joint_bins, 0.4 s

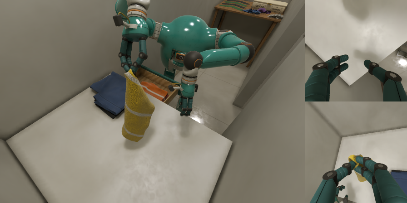R joints 144 52 -75 55 -96 82 -33, 729 -161 1218, 68 6 -73, -25 -92 -30, 0, tips 0 -9 147, 12 7 148, -12 2 146. L joints 129 39 -79 66 -91 90 -111, 653 45 966, 27 5 -96, -94 -22 -27, 36, tips 0 27 145, 12 -26 147, -12 -26 147. Torso joints 366. Base. Camera 1078 -16 1490, -64 -13 -76, -23 97 2

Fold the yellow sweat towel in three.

128 128 128 128 128 128 128 0 128 128 128 128 128 128 128 128 128 128 128 128 128 128 128 128 74 128 128 128 128 128 128 128 128 128 128 128 128 128
